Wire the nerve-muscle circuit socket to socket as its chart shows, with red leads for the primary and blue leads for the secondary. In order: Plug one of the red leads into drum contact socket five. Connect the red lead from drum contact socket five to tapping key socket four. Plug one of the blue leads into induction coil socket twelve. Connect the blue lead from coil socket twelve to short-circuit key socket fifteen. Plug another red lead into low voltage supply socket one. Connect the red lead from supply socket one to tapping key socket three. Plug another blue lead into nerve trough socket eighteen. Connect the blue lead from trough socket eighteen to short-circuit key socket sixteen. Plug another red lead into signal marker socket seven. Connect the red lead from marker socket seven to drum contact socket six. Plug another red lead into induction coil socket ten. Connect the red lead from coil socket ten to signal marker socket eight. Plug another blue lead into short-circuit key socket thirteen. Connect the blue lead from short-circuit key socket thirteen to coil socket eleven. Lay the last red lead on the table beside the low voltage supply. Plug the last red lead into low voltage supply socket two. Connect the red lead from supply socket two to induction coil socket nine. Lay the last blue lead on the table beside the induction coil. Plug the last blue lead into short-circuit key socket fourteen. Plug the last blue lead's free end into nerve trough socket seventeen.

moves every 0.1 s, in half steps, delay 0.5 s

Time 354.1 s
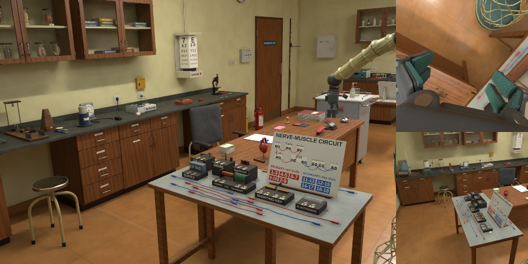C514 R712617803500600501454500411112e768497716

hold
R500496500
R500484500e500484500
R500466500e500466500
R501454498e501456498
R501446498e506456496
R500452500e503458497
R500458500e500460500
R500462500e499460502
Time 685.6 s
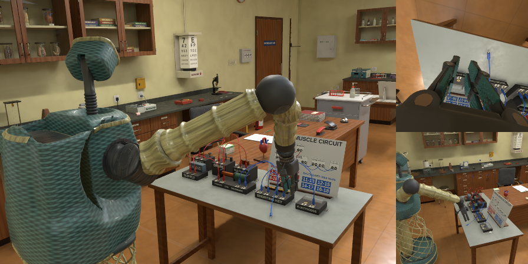C514 R596657611518597518428500569022e554536504

R486520523477486520500e521516570
R485520525475486519500e521520577
R485522527475486519500
R485522527475486517500
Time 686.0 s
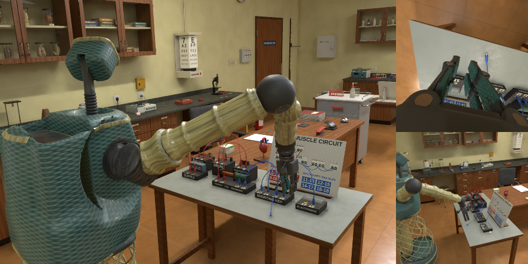C514 R595658613512598513426500567022e555536508

R485522527475486517500
R484522528473486516500
R486524529471486516500
R486524529471486516500e503532596
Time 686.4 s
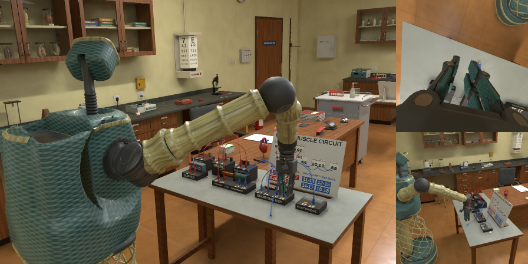C514 R592663618498600496419501559022e560539523

R484524528472486514500e500536593
R485526527473486512500
R484526528473486512500
R483524530470486513500
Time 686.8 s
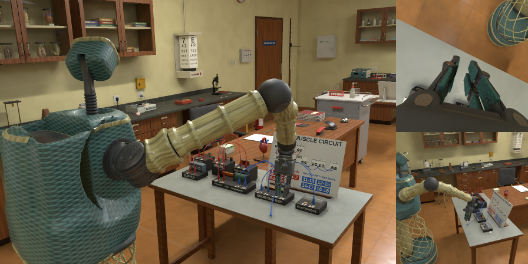C514 R589668624486596475413500550022e562543543

R483526532469486511505
R483528530470486509500
R484528528472486509510
R485530525474488508500e481562576
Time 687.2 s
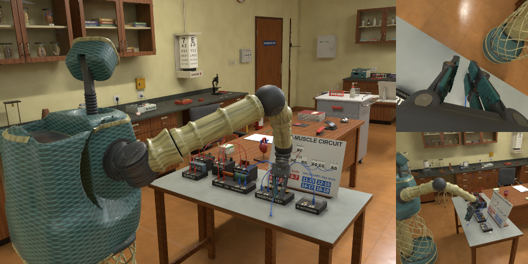C514 R586674630480586454408500540022e562550565

R485534518477490505500
R490536511482492502500
R492534506489494502500
R496524501
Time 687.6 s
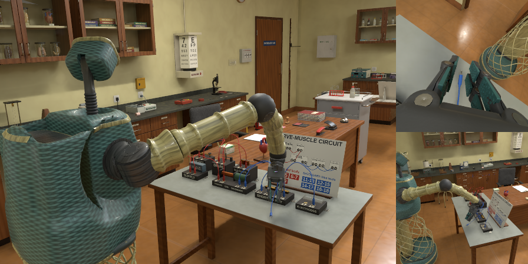C514 R583679636479572433405500530030e558560587

R499516497
R499506497
hold
hold
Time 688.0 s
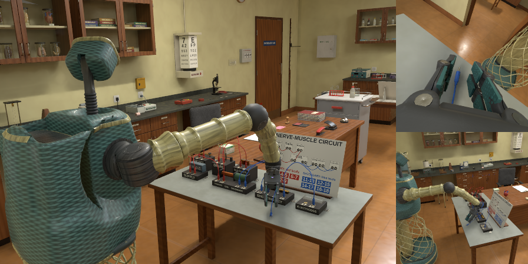C514 R581687640481559422403500523036e554573601

R500500500
R501500498
hold
R501498498
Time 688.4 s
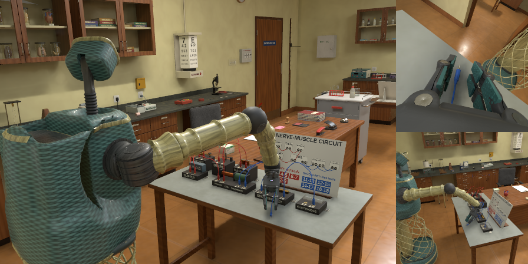C514 R580690640482559421403500523036e553576604

R501498498
R501500498
hold
hold
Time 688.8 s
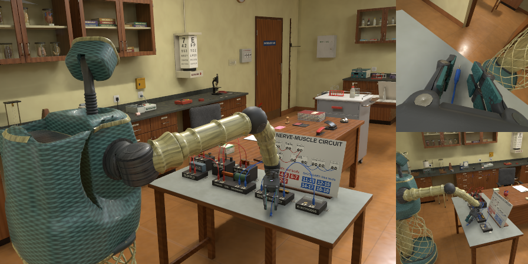C514 R580690640482559421403500523036e553576603

hold
R499504497500500500492
R498510493500500500482
R499518491
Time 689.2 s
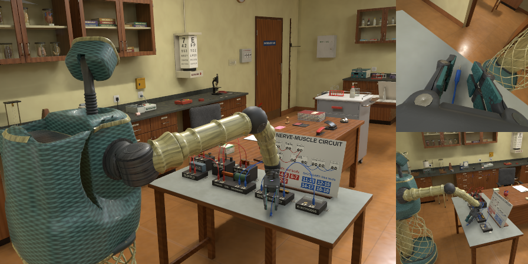C514 R581690639482559421403500523036e553576603

R499522491
R500520494
R501516498e503514497
R500512500e503512497
R498508499
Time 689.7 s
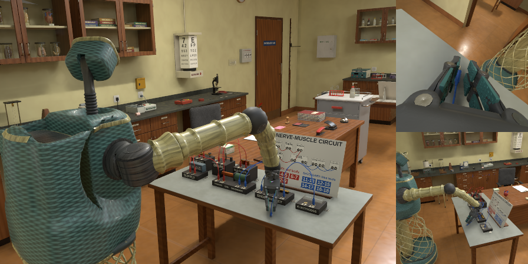C514 R581692638482559421403500523018e554576603

R498510499
R498510499500500500491
R498510499500500500491
R500510500501500498486
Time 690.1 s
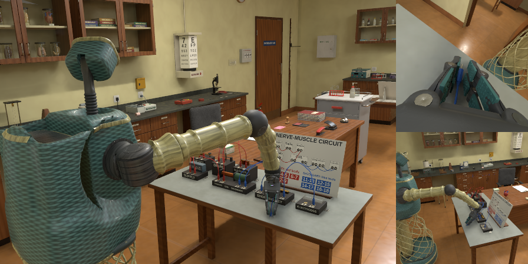C514 R581695637482559421403500523018e554579603

hold
R501508498
R501502498
R501492498
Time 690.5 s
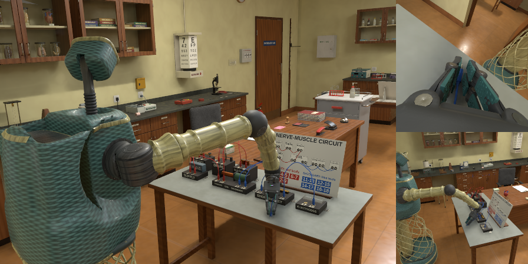C514 R580696637482558421403500523011e554580603

R501472498
R501454498503502499500
R501448498509502499500
R502452501513502498500e512452460
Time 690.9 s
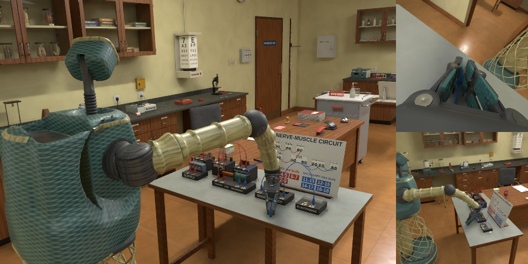C514 R580696637482558421403500523011e554580603

R506458500523504495500
R510464495530506493500
R510464495535506491500
R509466497535508489500
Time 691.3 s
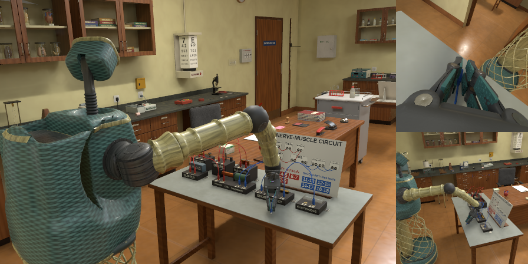C514 R581689637482560422403501523010e554575601

R513470498537508489500
R518474498537508489500e517460405
R520476498535510489500e516470408
R523480499535510489500
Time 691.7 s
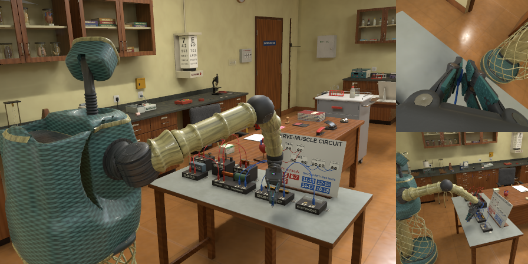C514 R582681636483574435403501526010e557562590

R527482501535510489500
R529484501534512486500
R530484506532512486500
R530486504532512486500e505492430
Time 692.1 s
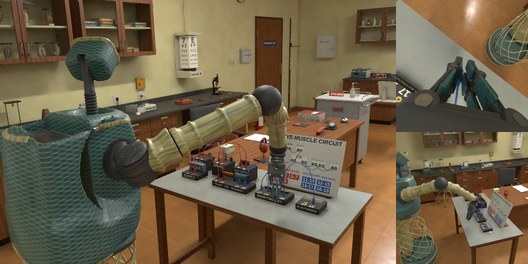C514 R586674636487590459405501532010e561551571

R530484504532512486500e503494429
R530484504531514483500e500494437
R530484510529516482500
R532484513529516482500
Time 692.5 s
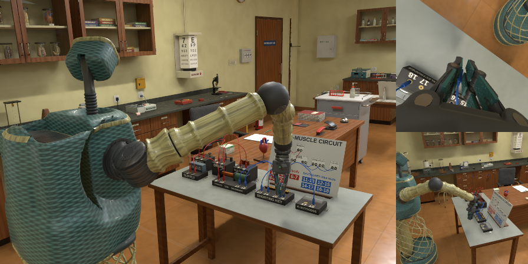C514 R592671636494599484408501540010e563546553

R534484512527516482500
R537482510527518482500
R538488513525520481500
R537494515523522480500e484468522
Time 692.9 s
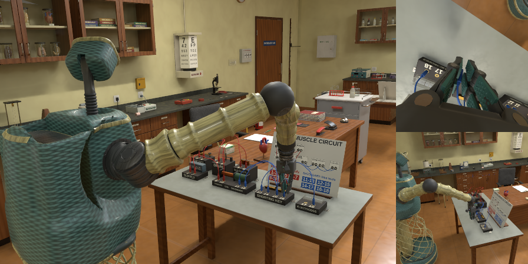C514 R599668637505600508413501549010e563544539

R537506517522524480500e483468545
R536514518519524481500e492486548
R533526520514520484500e506514538
R533534520511518485500
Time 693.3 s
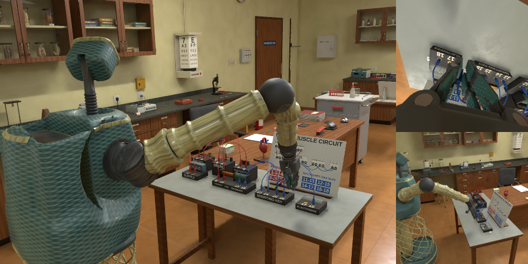C514 R607664640521594527420500561010e561541533

R529538520508514490500
R522536516506508494500
R513528511
R507518504
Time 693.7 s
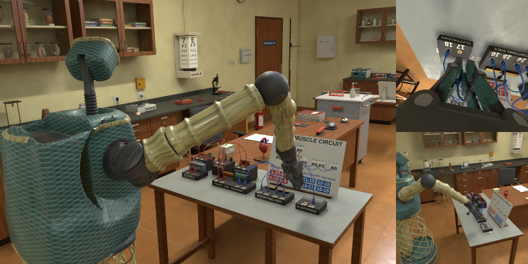C514 R614666644538586535432500573010e559536539

R502510501
hold
hold
R500508500
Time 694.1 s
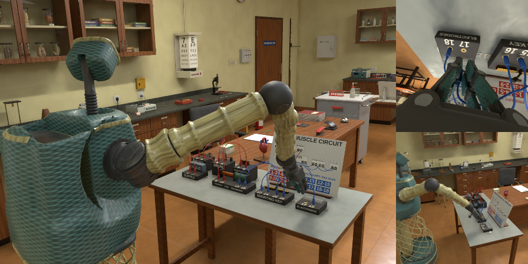C514 R620674647546581536438500578010e563544544

R502520501
R502530501
R503536499501500498500
R503532499
R501526498
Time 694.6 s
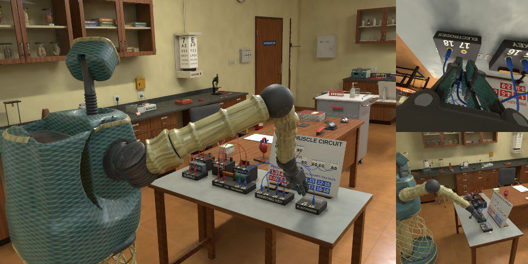C514 R621676648546581537438500578010e564547544

R498516499
R496512501
R497508501
R500508500
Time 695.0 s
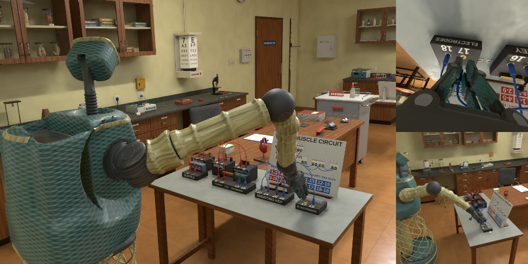C514 R621682648546581536438500578010e566552545

hold
hold
hold
hold
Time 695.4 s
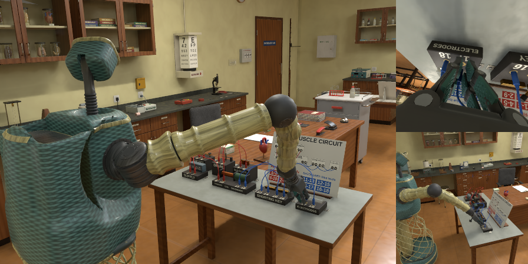C514 R621687648547580537438500578010e567556545

R500502500497500503500
R500504500493500508500
R498504499490502511500
R497502497487502514500
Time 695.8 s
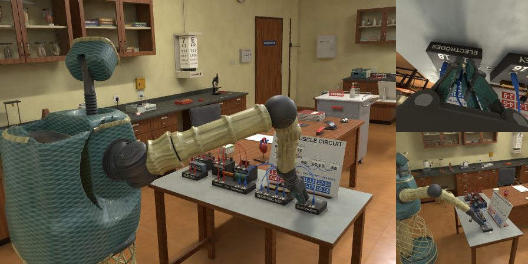C514 R621687648546580537438500578010e567557545

R497500497486500516500
R498498499486500516500
R498500499487500514500
R498500499489500515500
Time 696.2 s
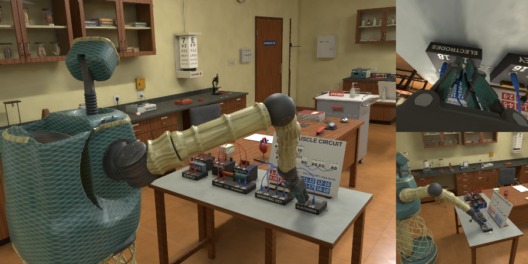C514 R621688648544582536437500578010e566554548

R498502499488500517500
R498502499488500517500
R498506499489500513500
R496512499493500508500
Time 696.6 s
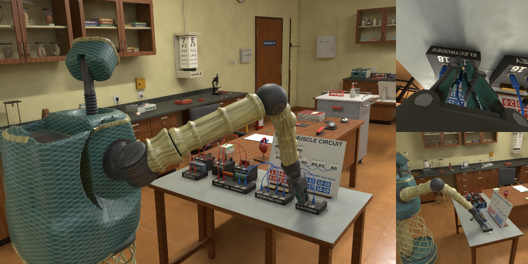C514 R621688647535589528438500578011e563549558

R496520499
R498526499
R498528499499500502500
R498524499
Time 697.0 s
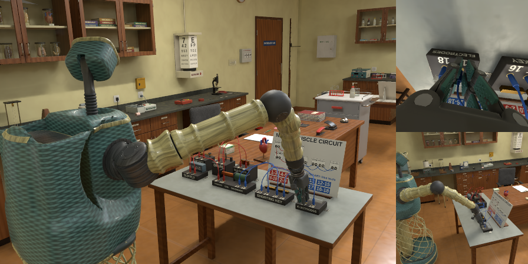C514 R622687648525595520438500578011e565554555

hold
hold
R498524499496500507500
R498526499492500510500
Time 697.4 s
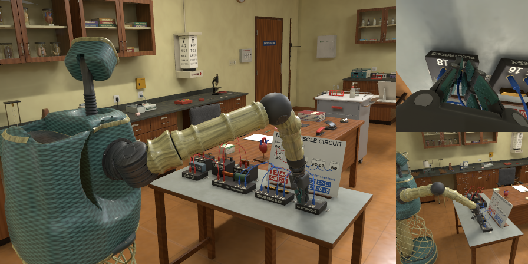C514 R621688648523596517438500578011e566556556

R500526500492500512500
R500528500492500512500
hold
hold
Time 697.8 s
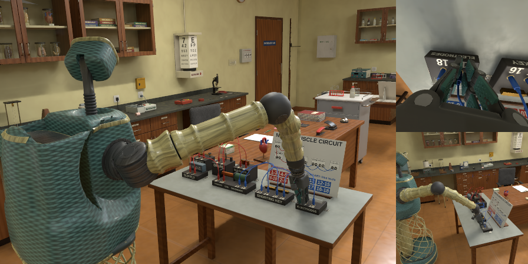C514 R621689648524595518438500579010e566556556

hold
hold
R500514500
R500508500497500501500
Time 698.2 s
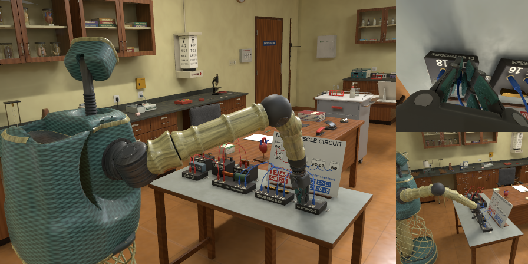C514 R622689648519597515438500579011e566558556

R500504500500500500500
R499500502500500500511
R500498500
hold
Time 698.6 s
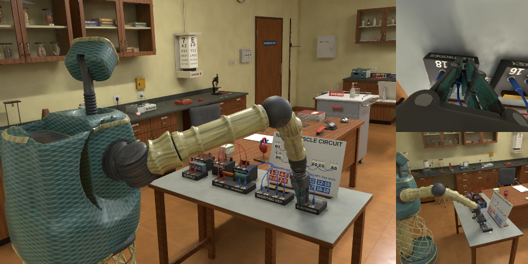C514 R622690648518597514438500579010e567559557

R501498498
R500498500
R502492501
R501486503
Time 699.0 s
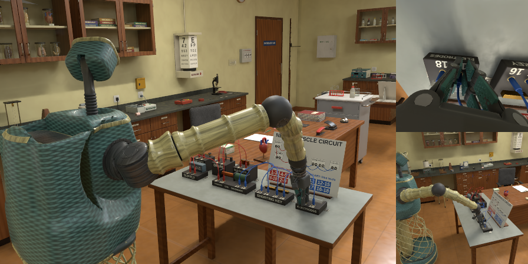C514 R621690648518597514438500579015e566559557

R501480503499500502500
R499476502497500501500e501498490
R501478503497500501500e501498492
R501484504
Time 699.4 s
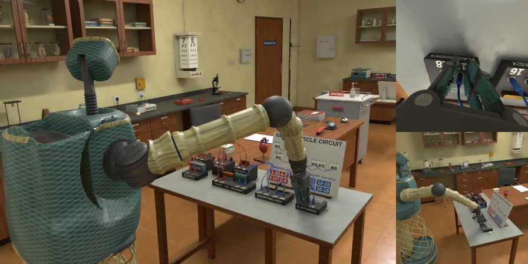C514 R622690648518597514438500579022e567559556

R499490504
R497496501
hold
R498500499499500502478
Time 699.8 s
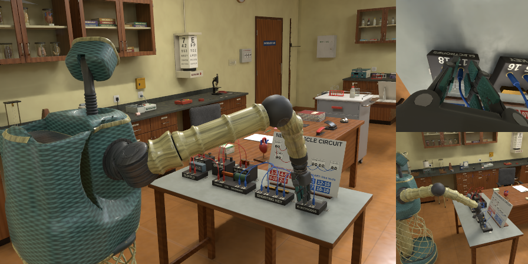C514 R622686648518598513438501579022e567558555

hold
hold
hold
hold
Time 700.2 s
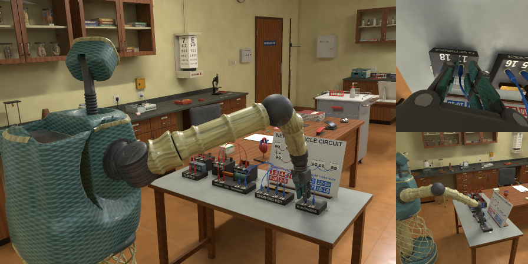C514 R622683649517598513438501579022e566557555

hold
R500500500
R500502500
R500506500
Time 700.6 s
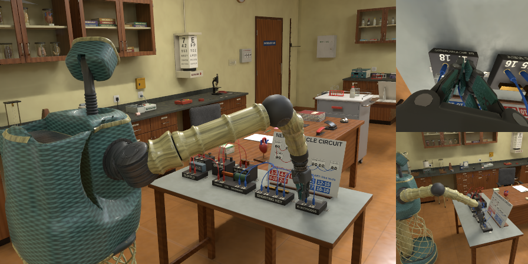C514 R622684649516598513438500579005e566558555

R500512500
R500520500
R500526500
R500534500
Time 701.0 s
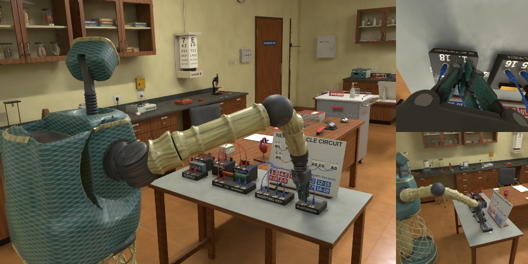C514 R622684648516598513438500579005e566558555

R500536500
R500538500
R501538498
hold
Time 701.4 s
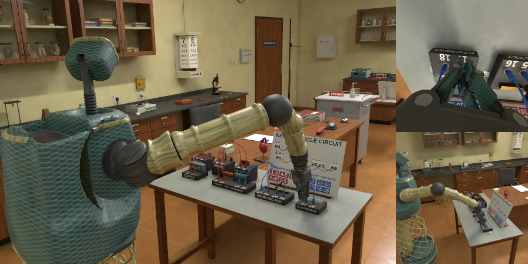C514 R622684649517598513438500579005e566558555

hold
hold
R500530500
R500524500
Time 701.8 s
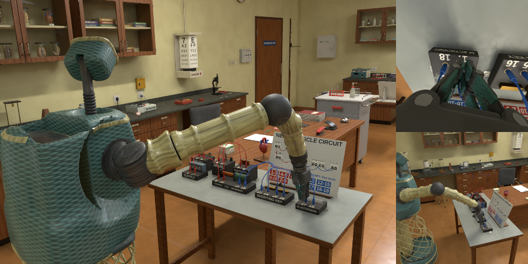C514 R622684649519597514438500579005e566557555

R498516499
R498508499
R498502499
R501498498497500501516
R501496498
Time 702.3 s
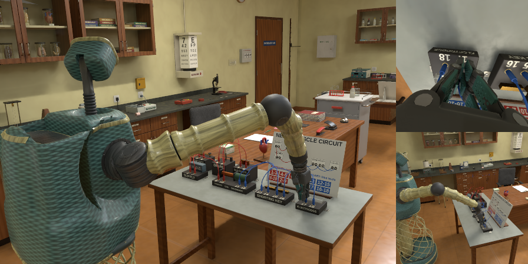C514 R622684649519597514438500579005e566557555

hold
hold
hold
hold
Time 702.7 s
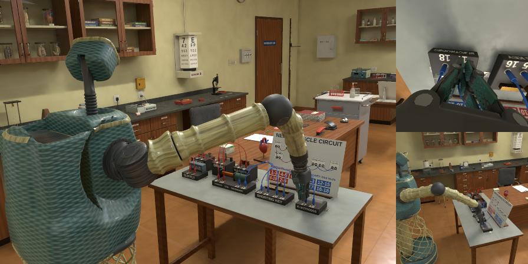C514 R622684649517598513438500579005e566557555

R497500501
R497502501
R497506501
R499512502
R499516502
R500514500e504512495
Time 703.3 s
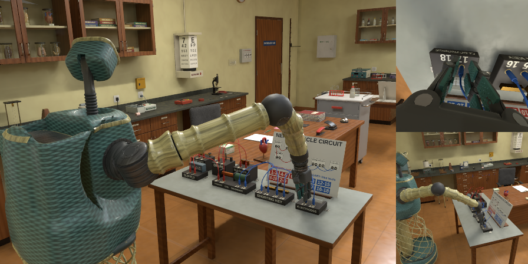C514 R623684648517598512438501579022e566557555

R498508499e504510495
Re501502498
hold
hold
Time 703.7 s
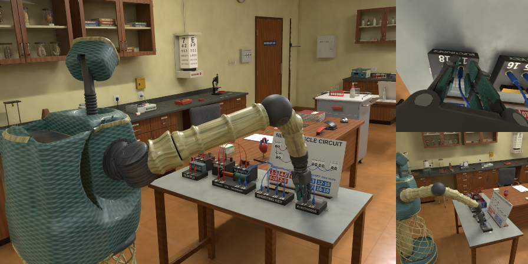C514 R623686649517598512438501579022e566558556

R500500500500500500478
R500500500
hold
hold
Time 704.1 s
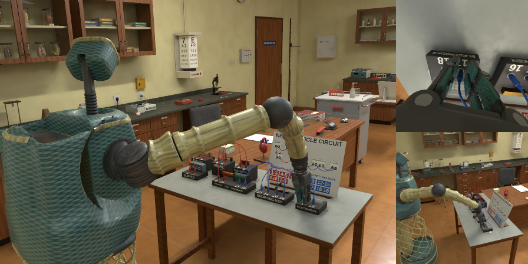C514 R623688648517598512438501579022e567559556

hold
hold
hold
hold
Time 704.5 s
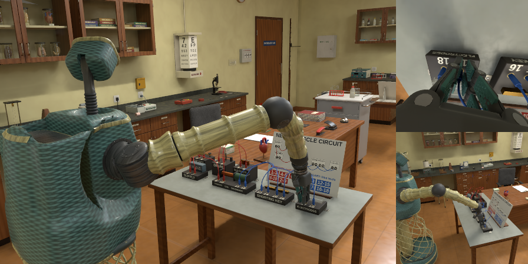C514 R623688648517598512438501579011e567560556

R497502501
R497506501
R500508500
R500508500
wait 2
R500502500
R500496500
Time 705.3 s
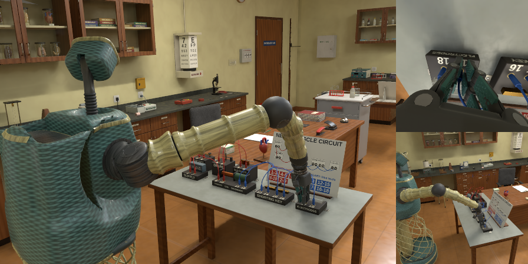C514 R622688649517598512438501579010e567559557

R498494499
hold
R498494499
hold
R499494497500500500511
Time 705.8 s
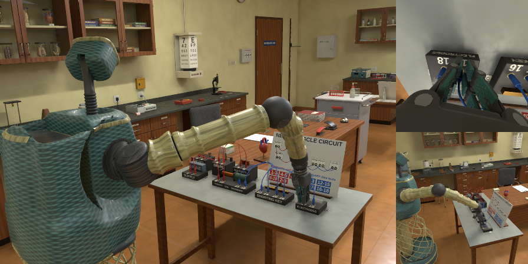C514 R623688649517598512438501579010e567559556

hold
hold
hold
R499500504
R495492503
